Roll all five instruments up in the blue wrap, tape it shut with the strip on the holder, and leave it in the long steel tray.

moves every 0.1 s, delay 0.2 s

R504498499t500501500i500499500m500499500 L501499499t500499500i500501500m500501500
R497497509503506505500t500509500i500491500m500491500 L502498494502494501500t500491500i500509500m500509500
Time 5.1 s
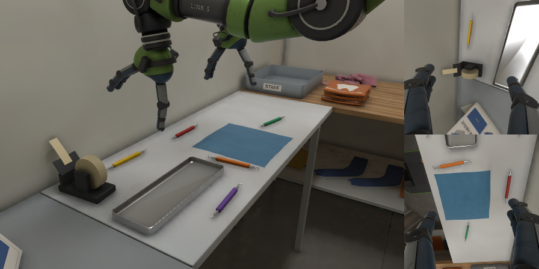C523 R520563499500600500414500552126t500425646i512574647m488574647e580476476 L462562432459588525575548454126t500575645i512426647m488426647e546505381

R487496525508516512500t500512500i500488500m500488500 L503496486505485502500t500488500i500512500m500512500
R487496537511526517500t500511500i500489500m500489500 L506494477509475502500t500489500i500511500m500511500
R496495540511532518500t500510499i500490499m500490499 L510492471511468502500t500489500i500511500m500511500
R513495537509536517500t500511500i500489500m500489500 L516492465512464500500t500489500i500511500m500511500
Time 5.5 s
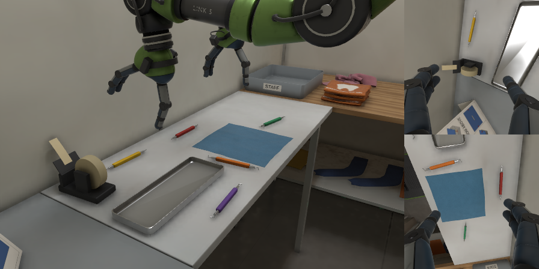C523 R515562507490599508424487564109t500436646i512562647m488562647e584483477 L463561428454586523580551469110t500564646i512437647m488437647e550509377

R529494532507539515500t500511500i500489500m500489500 L524493461513462498500t500489500i500511500m500511500
R546494523504541513500t500512500i500488500m500488500 L533495458513461495500t500499500i500500499m500500499
R560494513500542512500t500511500i500489500m500489500 L541497456513460493500t500496500i500503500m500503500
R572497500496542510500t500511500i500489500m500489500 L550499456512460489500t500497500i500504500m500504500
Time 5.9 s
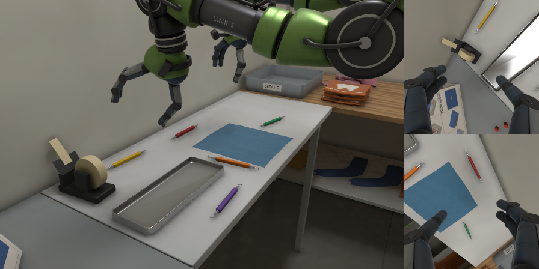C523 R520560518480595523458471586087t500447646i512551647m488551647e597499477 L468559417447584514585552509088t500553646i512448647m488448647e557516370

R581499488493541507500t500511500i500488500m500488500 L558502457512460486500
R586502475490540504500t500512500i500488500m500488500 L565505461511462482500t500501500i500501500m500501500
R588505465487538502500t500512500i500488500m500488500 L569507464509464480500t500496500i500503500m500503500
R585507456484536499500t500512500i500488500m500488500 L572508469508467478500t500501500i500500499m500500499
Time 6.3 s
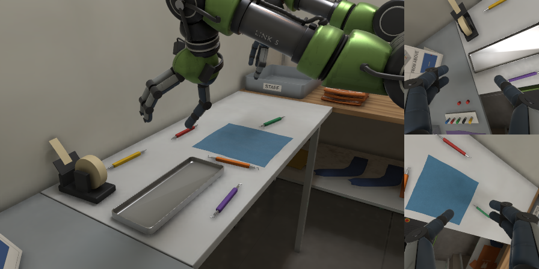C523 R546559518483594528509473596061t500460646i512538647m488538647e621518469 L486559401455589503575536556083t500551646i512451647m488451647e573525359

R581508450482533497500t500503499i500497499m500497499 L572509473507469476500t500497500i500503500m500503500
R573508447481529495500t500507498i500494499m500494499 L570508479505473476500t500500499i500501500m500501500
R564507447482525494500t500502500i500499500m500499500 L565507483504476477500i500500501m500500501
R546505459486519495500t500505500i500496500m500496500 L549505488503483482500i500499500m500499500
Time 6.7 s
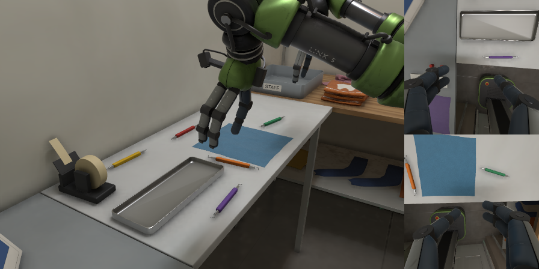C523 R579562500494599512553493585039t500471645i512528646m488528646e650529450 L515562390484599499549509587079t500549646i512453646m488453646e594530350

R526503476t500501501 L527502494
R509501491496504498500t500502500
Rt500505499i500495499m500495499 L501500500
Rt500499500i500500501m500500501
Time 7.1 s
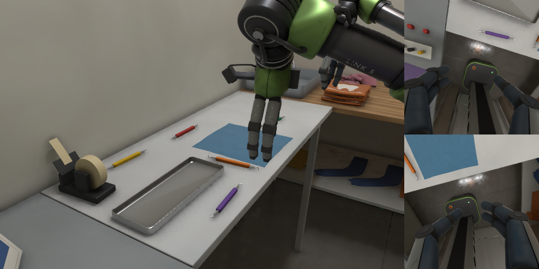C523 R591563489499600501566500575032t500475645i512524646m488524646e659530441 L528563387499600501536500593080t500550645i512452647m488452647e602530348

Rt500499500i500501500m500501500
B502498499
Ri500501500m500501500 B507493498
B515485497
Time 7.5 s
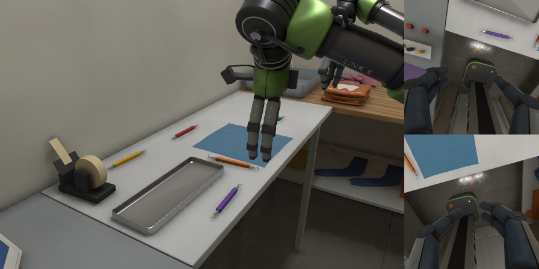C523 R590563489500600500566500575031t500476645i512523647m488523647e659530441 L527564387500600500537500593081t500550645i512452647m488452647e602530348

B523477495
B530470493
B535464491
B540459490
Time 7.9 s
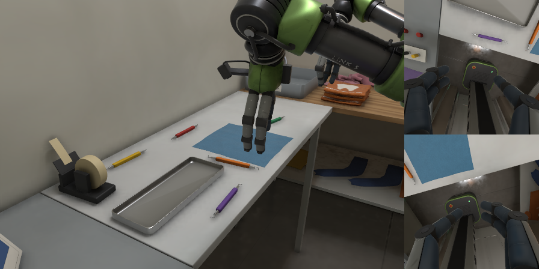C523 R589563501500600500567500574032t500475645i512524647m488524647e657530454 L525563400500600501538499592081t500550645i512452646m488452646e598530361

B544456489
B547453488
B548451488
B548451488
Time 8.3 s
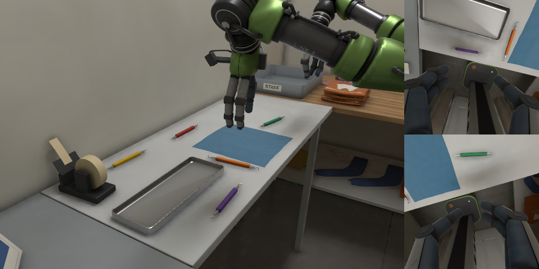C523 R587563526500600500569500572032t500475645i512524647m488524647e654530472 L520564426500600500541500591081t500550645i512452646m488452646e593530380

B547452488
B545454489
B542458490
B537463491
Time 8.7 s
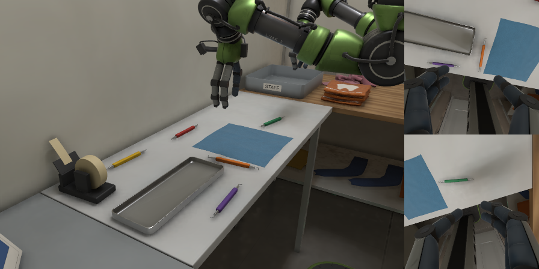C523 R586563556500600500572500570032t500475645i512524647m488524647e651530500 L515564459500600500544500590081t500550645i512452646m488452646e587530411

B532468492
B526474494
B519481495
B511489497
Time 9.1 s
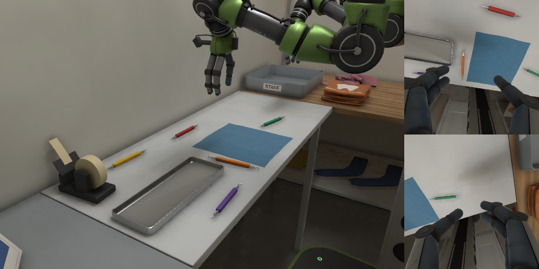C523 R585564579500600499573500568032t500475645i512524647m488524647e649530522 L512564484500600500546500589081t500550645i512452646m488452646e582530434

hold
hold
hold
hold
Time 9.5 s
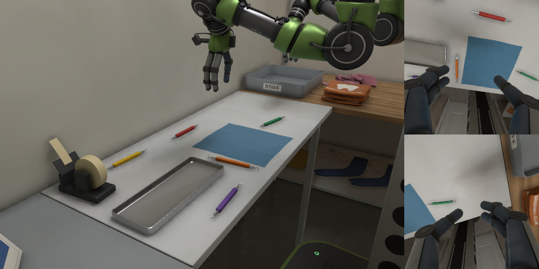C523 R585563584500600500574500567032t500475645i512524647m488524647e648530529 L512564490500600500547500588081t500550645i512452646m488452646e581530443

hold
hold
hold
hold
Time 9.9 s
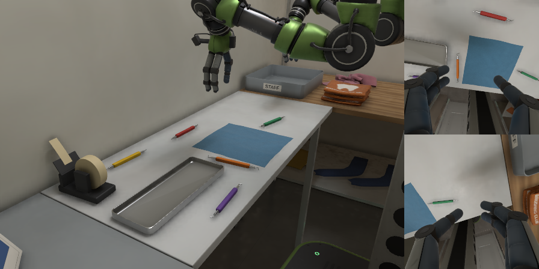C523 R585563584500600500574500567032t500475645i512524647m488524647e648530529 L511564490500600500547500588081t500550645i512452646m488452646e581530443

R502499498
hold
hold
hold
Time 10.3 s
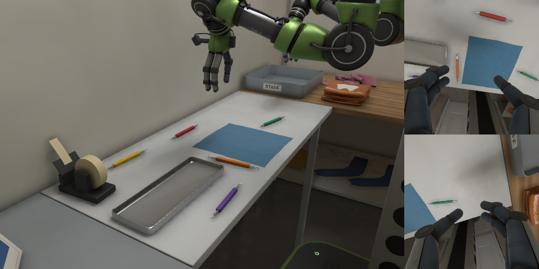C523 R585563584500600500574500567032t500475645i512524647m488524647e648530529 L511564490500600500547500588081t500550645i512452646m488452646e581530443

R501501500 L501501500
R501506500e500506500 L501506500e500506500
R501514499e500515500 L501514499e500515500
R501523499e500523500 L501523499e500523500
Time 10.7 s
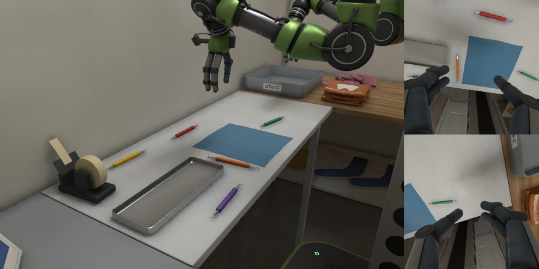C523 R585564584500600500574500567032t500475645i512524647m488524647e648530529 L511564490500600500547500588081t500550645i512452646m488452646e581530443

R501529499e500526500 L501529499e500526500
R500530499e500526500 L501530499e501526500
R501527500e500526500 L501527499e500526500
R501520500e499526501 L501520499e498526501
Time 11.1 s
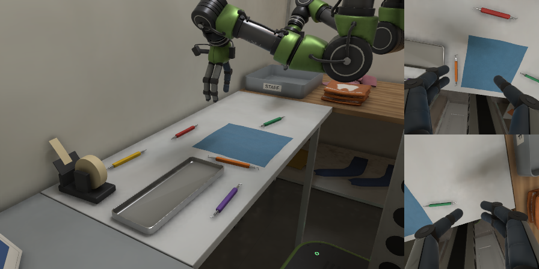C523 R585574584500600500574500567032t500475645i512524647m488524647e648538529 L511574490500600500547500588081t500550645i512452646m488452646e581538442

R501511500e499518501 L501511500e498518501
hold
hold
R501500499
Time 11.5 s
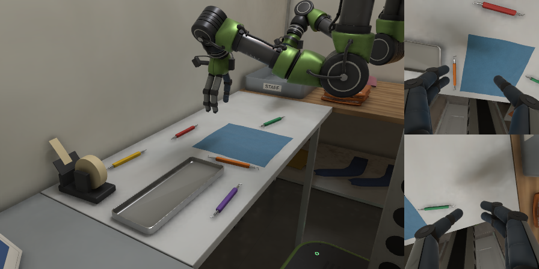C523 R585579584500600500574500567032t500475645i512524647m488524647e648545529 L512579490500600500547500588081t500550645i512452646m488452646e581545442

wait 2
R500502495511493507500 L494501493501500502500
R499505491522485514500t500503499i500497499m500497499 L488501488501500504500
R499506486530480519500t500499500i500499500m500499500 L484502483502500506500
R498505486532477519500t500503499i500497499m500497499 L482501480502500507500
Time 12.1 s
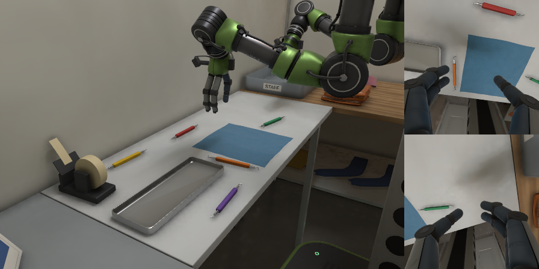C523 R585579584496600506571499570032t500475645i512524647m488524647e652545524 L510579489499600501547500588081t500550645i512452646m488452646e581545443

R497506486527471512500t500505499i500496499m500496499 L471503470503500509500
R495508486522465503500t500500501i500500501m500500501 L457505459503499511500
R493509487519461496500i500501501m500501501 L446507451503499513500
R493510487519460493500 L442508448502499513500
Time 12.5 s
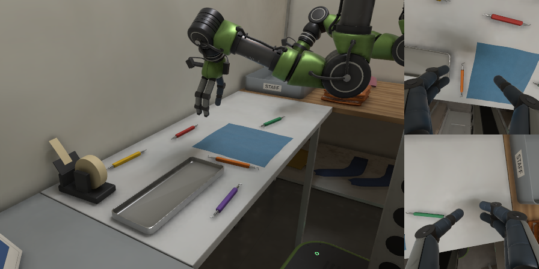C523 R584581580473590533553485584027t500478644i512522646m488522646e663542512 L504580482491600504547501588081t500550645i512452646m488452646e581545443

R495509488519460493500i500501500m500501500 L442508447502499511500
R496508488520460493500t500499500 L442507446502500510500
R496507488521461493500 L443506445503500508500
R496506488521461493500 L443506445503499506500
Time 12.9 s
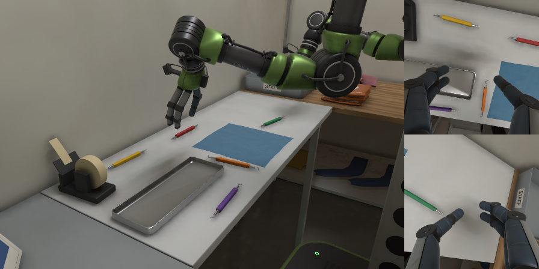C523 R581584576461584538507462592029t500477646i512522647m488522647e666541512 L484583465477597507545504589081t500550645i512452646m488452646e573545443

R496506489522462493500 L442506446503499504500
R496507490522463494500 L441506446504499502500
R496507490521463493500 L442505447504499502500
R496506490520463491500 L446505450504499502500
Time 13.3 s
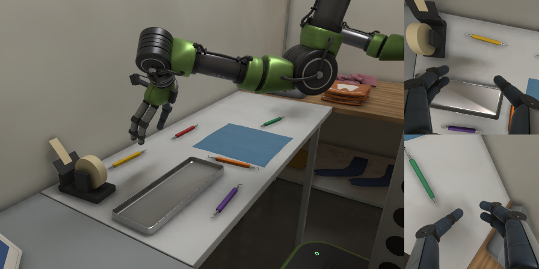C523 R579587572448577537458439567030t500476646i512523647m488523647e672540514 L460586444470595512545503589081t500550645i512452646m488452646e551540437

R496505491519463487500 L455504457502499503500
R496505491518463485500 L466502467501500503500
R496505492517463484500 L480500481
R496506492516463484500 L492499492
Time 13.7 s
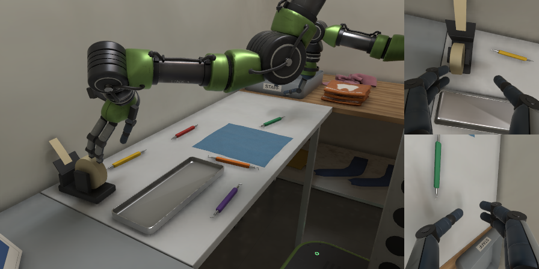C523 R577589568442575531432434531030t500476646i512523647m488523647e674540516 L443588428468593516544499590081t500550645i512452646m488452646e536533429

R496506492516462484500
R496505492516462485500
R496505491516461486500
R495505491516461487500
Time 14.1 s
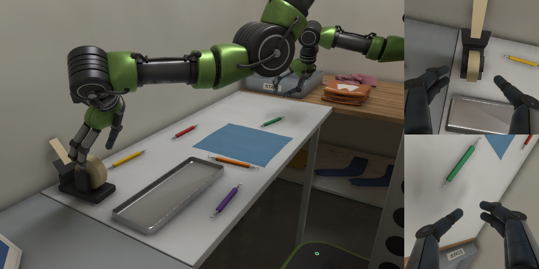C523 R575592565446582519417450476030t500476646i512523647m488523647e672542522 L438588423467593517544500590081t500550645i512452646m488452646e530529426

R495506491516460487500
R495506491516460488500
R496506490515459488500
R496506490515459489500
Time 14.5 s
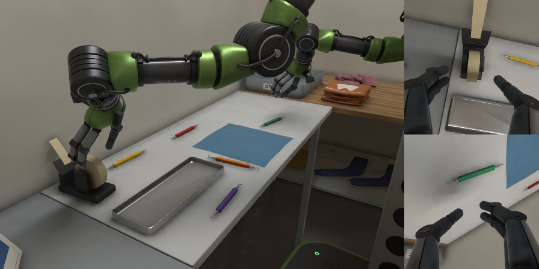C523 R573594561453587511433472431030t500476646i512523647m488523647e672542525 L438588423467593516544500590081t500550645i512452646m488452646e530529426

R495506490515458489500
R495506490514458490500
R494506489514458490500
R494507488513458491500
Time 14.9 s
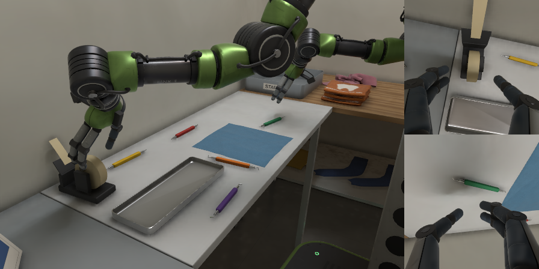C523 R571596558460592506468492405030t500476646i512523647m488523647e673541527 L438588423467593516544500590081t500550645i512452646m488452646e530529426

R493508487513457491500
R493509487511456490500
R491509485507456481500
R489509485504458472500
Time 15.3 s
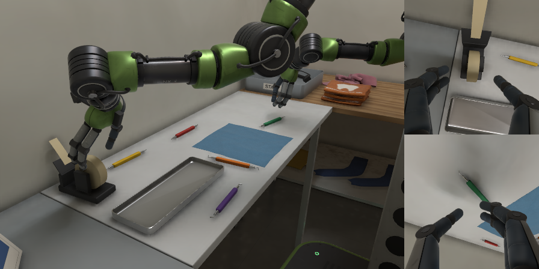C523 R569598554470595503520509402030t500476646i512523647m488523647e675541528 L438588423467593516544500590081t500550645i512452646m488452646e530529426

R491506489502470476500
hold
hold
R503499500
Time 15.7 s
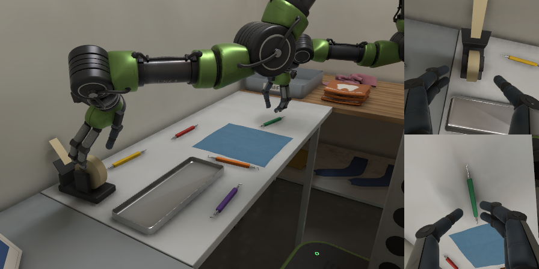C523 R565602549496600501566503425030t500476646i512523647m488523647e665543529 L438588423467593516544500590081t500550645i512452646m488452646e530529426

hold
hold
hold
hold
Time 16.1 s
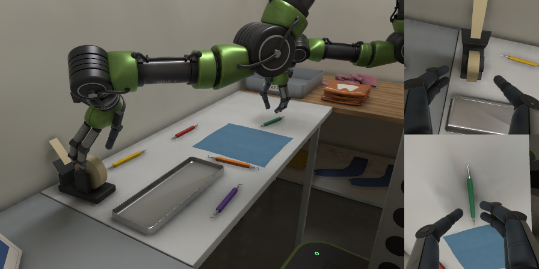C523 R566602548500600500569501427030t500476646i512523647m488523647e664544529 L438588423466593516544500590081t500550645i512452646m488452646e530530426

hold
R502500500
hold
hold
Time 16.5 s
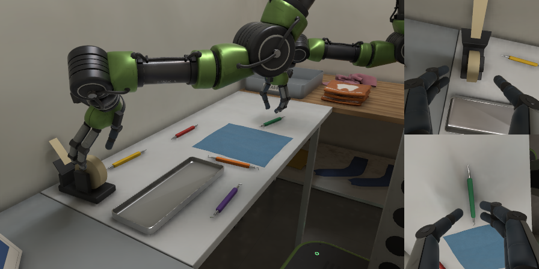C523 R565602548500600500569500427030t500476646i512523647m488523647e664544529 L438588423467593516544500590081t500550645i512452646m488452646e530529426

hold
hold
L498508502t500497500i500501500m500501500
L494517504t500491500i500506500m500506500
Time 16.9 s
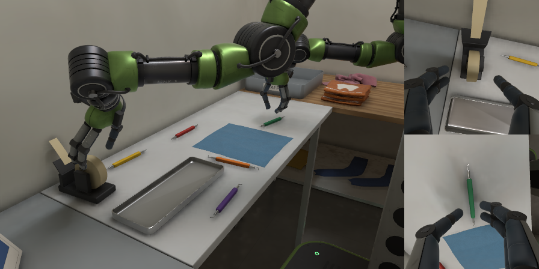C523 R566602548500600500569501427030t500476646i512523647m488523647e664544529 L438588423467593516544500590081t500550645i512452646m488452646e530529426

L491525505t500497500i500502500m500502500
L490527505t500491500i500507500m500507500
L490529505t500501500i500501500m500501500
L491528506
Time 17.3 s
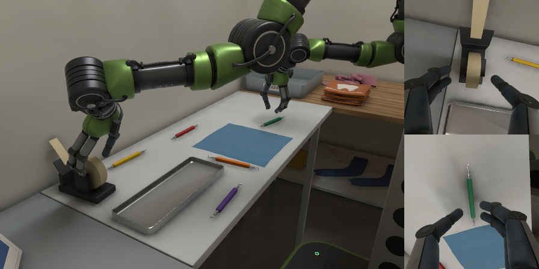C523 R566602548500600500569501427030t500476646i512523647m488523647e664544529 L435596425467593517544500590071t500544645i512455646m488455646e526526426

L492525505
L494520505
L496512503
hold
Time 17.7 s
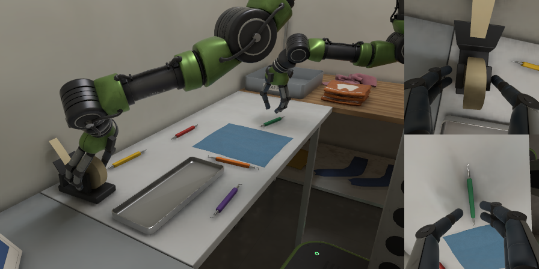C523 R566602548500600500569500427030t500476646i512523647m488523647e664544529 L431606426467593517544500590071t500545645i512457646m488457646e518520424

hold
Lt500495500i500504500m500504500
Li500505500m500505500
Lt500494500i500505500m500505500
Lt500495500i500505500m500505500
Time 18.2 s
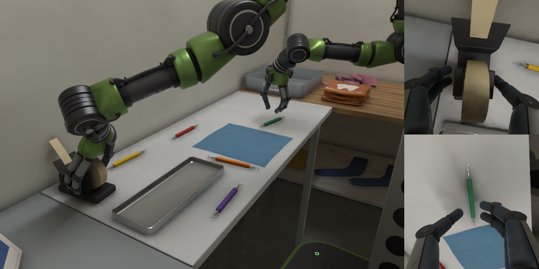C523 R566602548500600500569501427030t500476646i512523647m488523647e664544529 L430607427467593516544500590068t500543645i512458646m488458646e516518424

Lt500495500i500505500m500505500
Lt500499500i500505500m500505500
Lt500501500i500505500m500505500
Li500505500m500505500
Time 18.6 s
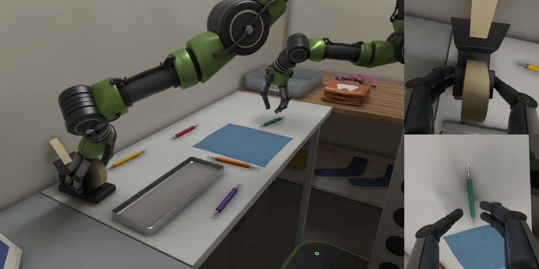C523 R566602548500600500569500427030t500476646i512523647m488523647e664544529 L430607427467593516544500590058t500538645i512463647m488463647e516518424

Li500505500m500505500
Li500505500m500505500
Lt500497500i500502500m500502500
Lt500490499i500505499m500505499
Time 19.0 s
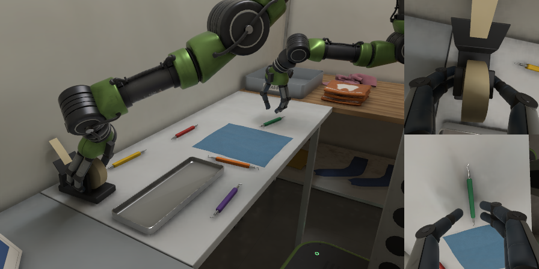C523 R566602548500600500569501427030t500476646i512523647m488523647e664544529 L430607427467593516544500590054t500540645i512468647m488468647e516518424

Lt500483498i500510498m500510498
Lt500482497i500512497m500512497
Lt500482497i500514497m500514497
Lm500515497
hold
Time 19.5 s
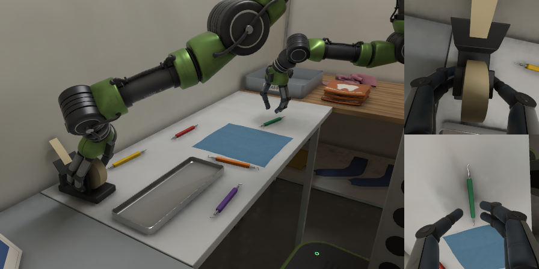C523 R566602548500600500569500427030t500476646i512523647m488523647e664544529 L430607427467593516544500590050t500537645i512469647m488469647e516518424

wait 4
L503498500500499500500
L505498499
L508498498500497500500
L511498496500494500500
L516499495500491500500
L519499495500488500500
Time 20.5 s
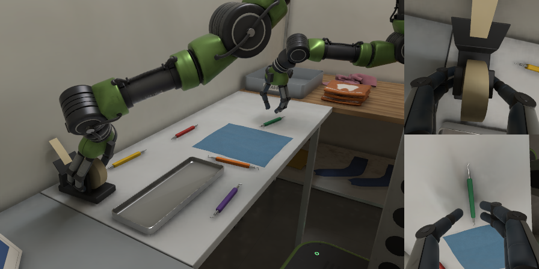C523 R565602548500600500569500427030t500476646i512523647m488523647e664544529 L431607427466593516543500590050t500536645i512469647m488469647e518520425

L521499495500485500500
L522499495501482499500
L521499496501482499500
L518499496501483499500
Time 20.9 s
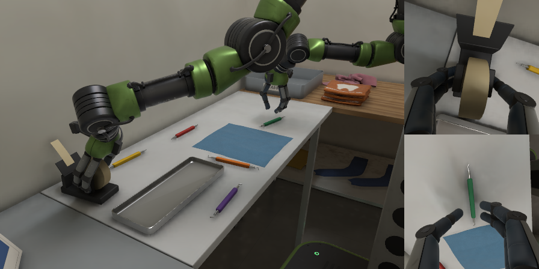C523 R565602549500600500569500427030t500476646i512523647m488523647e665544529 L434607426464592511531501595051t500537645i512470647m488468647e528528427

L515499497500486499500
L512499498500490500500
L509499499500494500500
hold
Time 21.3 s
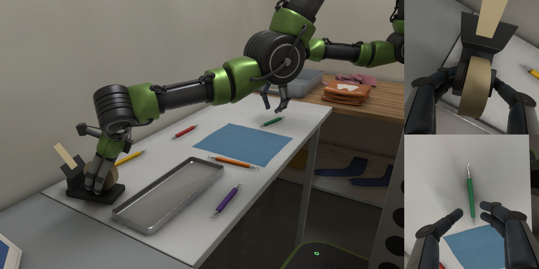C523 R565602548500600500569500427030t500476646i512523647m488523647e664544529 L439607424462593505512500599051t500537646i512471647m488468647e538534430

L506499499501498499500
hold
hold
hold
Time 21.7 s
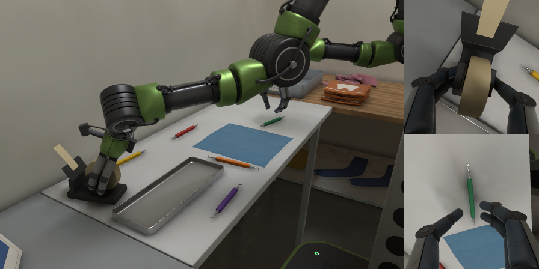C523 R566602548500600500569500427030t500476646i512523647m488523647e664544529 L440607424462592503508500600051t500537646i512470647m488468647e540536430

L507499500500497500500t500479495i500513497m500519495
L508499500500494500500t500477494i500515496m500520494
L510499500500492499500
L510499500501490499500t500477494m500521494
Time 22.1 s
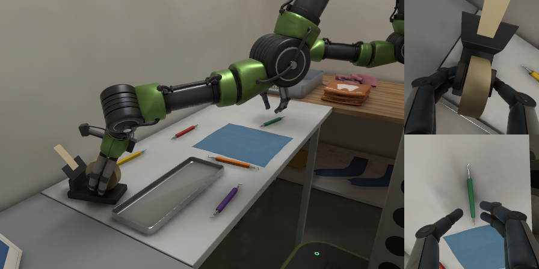C523 R565602548500600500569500427030t500476646i512523647m488523647e664544529 L440607424462592502506500600051t500537646i512470647m488468647e540536430

L510499500501490499500i500516496
L510499500501491500500
L508499500500494500500
hold
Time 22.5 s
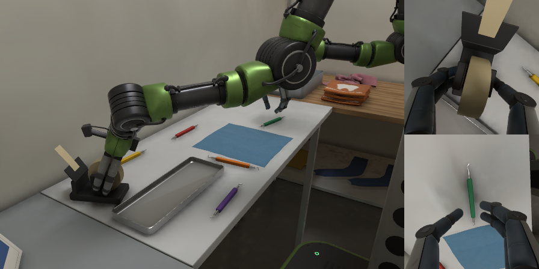C523 R566602548500600500569500427030t500476646i512523647m488523647e664544529 L442607424462593499496500600051t500537645i512471647m488467647e544538432

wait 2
Lt500488498i500508498m500511498
L504499500t500500501i500501500m500501500
Lt500501500i500498500m500498500
L503499500t500502500i500497500m500497500
Lt500503500i500496500m500496500
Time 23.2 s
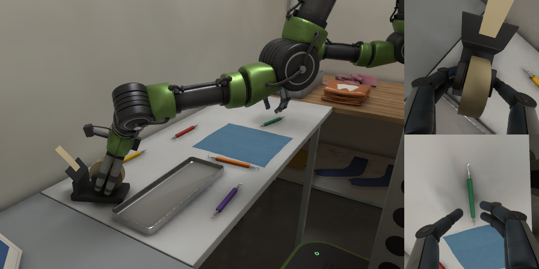C523 R565602548500600500569500427030t500476646i512523647m488523647e664544529 L442607424462592497493500600052t500538646i512470647m488467647e546538433

L500500500t500507500i500488500m500491500
L499500500t500511500i500486500m500489500
L500497500t500507500
L505486501t500502499m500495499
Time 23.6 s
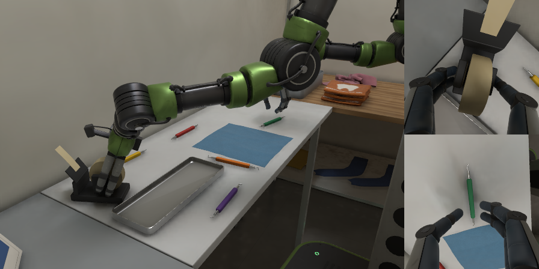C523 R566602548500600500569501427030t500476646i512523647m488523647e664544529 L443607424462593497492500600061t500542646i512465647m488463647e546538433

L511473501t500498500
L515459501
L516450501
L515445501
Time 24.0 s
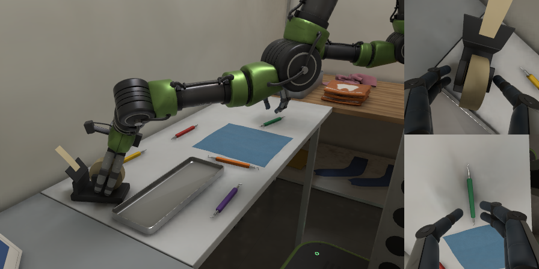C523 R566602548500600500569500427030t500476646i512523647m488523647e664544529 L444602424462593497492500600076t500548645i512454647m488454647e549540434

L512447503500499499500t500496500i500504500m500504500
L506462513501496498500t500489500i500512500m500512500
L500480526501492496500t500489500m500512500
L497493536501488494500t500488500i500512500m500512500
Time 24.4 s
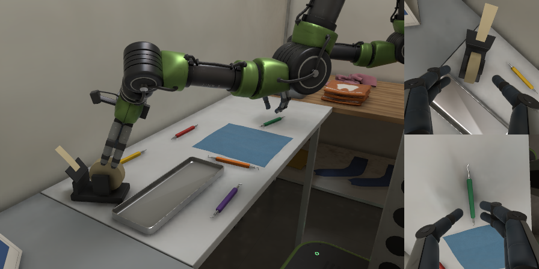C523 R566602548500600500569501427030t500476646i512523647m488523647e664544529 L449583425463593497492500600072t500545646i512456647m488455646e553541435

L496497540501484493500t500488500i500512500m500512500
L496499541502482492500t500488500i500512500m500512500
L497502541503480492500t500496499i500503499m500503499
L497507540504479492500t500497500i500503500m500502500
